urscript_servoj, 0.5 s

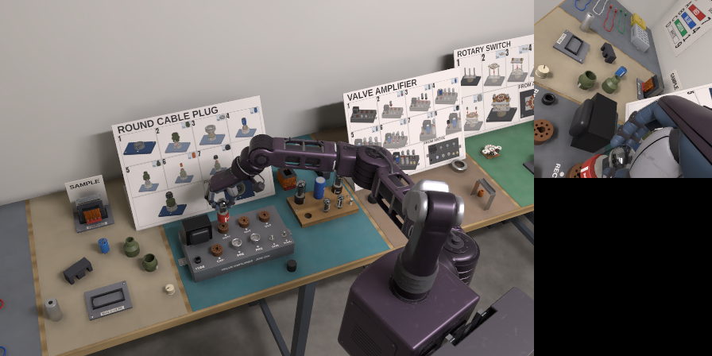R joints 85 22 -84 73 86 -55 -4, 602 19 145, 0 0 -100, 59 81 1, 20, tips 12 22 104, 19 53 105, 6 57 105, -8 36 47, -18 35 43. Torso joints 681. Base. Camera -213 533 1162, 56 -45 -69, -60 -80 4
servoj([1.4760, 0.3830, -1.4655, 1.2766, 1.5048, -0.9613, -0.0691])
rq_move(190)
set_thumb([0.012, 0.022, 0.104])
set_index([0.019, 0.053, 0.105])
set_middle([0.006, 0.057, 0.105])
set_ring([-0.008, 0.036, 0.047])
set_little([-0.018, 0.035, 0.043])
set_torso([0.681])
set_base([0.000, 0.000, 0.0000])

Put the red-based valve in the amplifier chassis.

servoj([1.4642, 0.3961, -1.5195, 1.3511, 1.3583, -0.8997, 0.1501])
rq_move(238)
set_thumb([0.014, 0.042, 0.098])
set_index([0.018, 0.047, 0.103])
set_middle([0.005, 0.044, 0.100])
set_torso([0.686])
